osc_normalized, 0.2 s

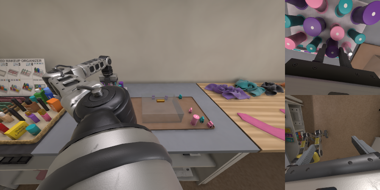R 281 -412 1223, 0 0 -100, 0 -100 0, 110. L 42 719 895, 0 0 -100, 95 -31 0, 37. Base. Head 71 36. Camera 68 83 1273, 26 77 -58, 95 -32 0

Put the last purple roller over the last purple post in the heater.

[0.000, 0.000, 0.000, 0.000, 0.000, 0.000, -1.00, 0.000, 0.000, -0.006, 0.000, 0.000, 0.000, 0.06, 0.000, 0.000, 0.000, 0.000, 0.000]
